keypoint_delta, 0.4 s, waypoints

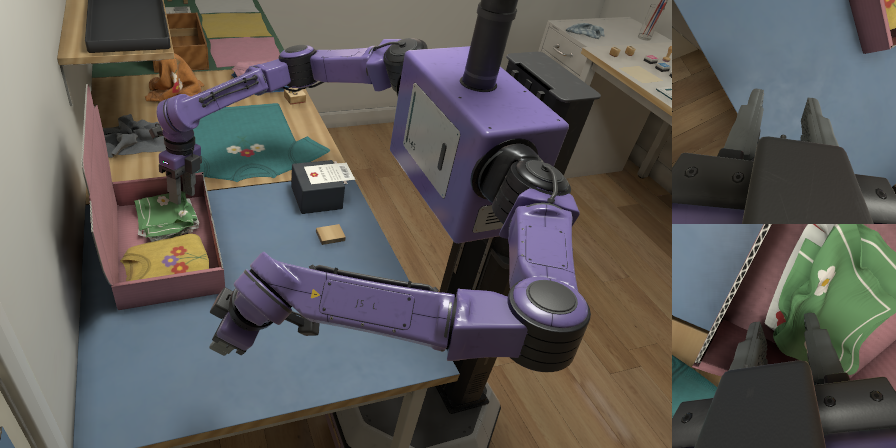R -313 850 1090, -5 100 -9, -47 -10 -88, 39. L -119 710 562, -36 87 33, 30 -22 93, 39. Base. Camera 896, 5 64 76, 100 -7 0

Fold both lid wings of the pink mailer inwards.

R501462502503500503495499497 L500500500 B500500500
